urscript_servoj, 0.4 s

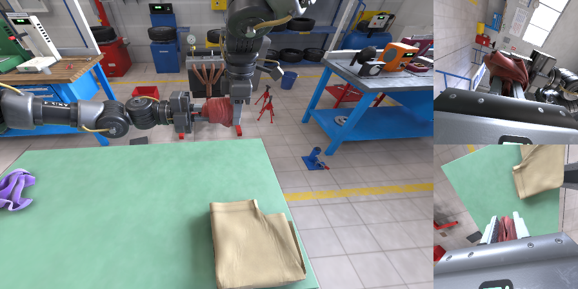R joints 137 0 -128 89 -53 48 88, 531 -55 1225, 0 0 -100, -100 0 0, 32. L joints 103 35 -124 106 30 21 -171, 527 1 1240, 0 -100 0, 11 0 99, 14. Torso joints 810. Base. Head 0 45. Camera 132 0 1509, 71 0 -71, 0 -100 0
servoj([2.3853, -0.0002, -2.2396, 1.5452, -0.9194, 0.8296, 1.5427]) # right
rq_move(181) # right
servoj([1.7943, 0.6152, -2.1722, 1.8553, 0.5159, 0.3709, -2.9857]) # left
rq_move(222) # left
set_torso([0.810])
set_base([0.000, 0.000, 0.0000])
set_head([0.0000, 0.7847])

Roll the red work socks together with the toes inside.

servoj([2.3876, -0.0012, -2.2397, 1.5433, -0.9204, 0.8333, 1.5414]) # right
servoj([1.8210, 0.6540, -2.2150, 1.8623, 0.5440, 0.4099, -2.9768]) # left
set_torso([0.809])
